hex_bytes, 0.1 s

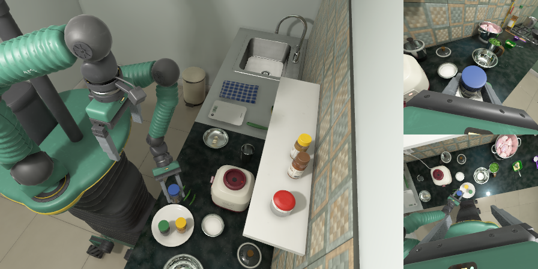R -186 492 381, 0 100 0, -30 0 -95, 110. L -112 1007 454, 32 65 -70, -91 1 -41, 51. Camera 1221, 0 79 62, 100 0 0

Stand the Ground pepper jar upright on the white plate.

7FE8068008008008000007308748ED7AC7FC84F9F9
